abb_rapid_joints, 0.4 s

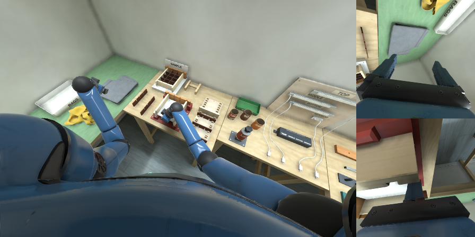R joints -38 25 74 17 -75 -36, 515 202 37, 15 48 -87, -96 29 0, 0. L joints 40 23 114 0 -89 -48, 530 589 261, 57 48 -67, -5 83 55, 94. Torso joints 728. Base. Camera 97 13 771, 51 10 -85, 19 -98 0
T_ROB_R: MoveAbsJ [-37.8,25.5,74.5,17.2,-75.4,-36.2], vmax, fine, tool0;
T_ROB_R: g_MoveTo 0.0;
T_ROB_L: MoveAbsJ [39.6,22.8,114.1,-0.1,-88.8,-47.9], vmax, fine, tool0;
T_ROB_L: g_MoveTo 94.0;
Set_torso [728.1];
Set_base [0.0,0.0,0.0];

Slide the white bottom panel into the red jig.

T_ROB_R: MoveAbsJ [-37.3,26.1,73.5,17.3,-75.3,-36.8], vmax, fine, tool0;
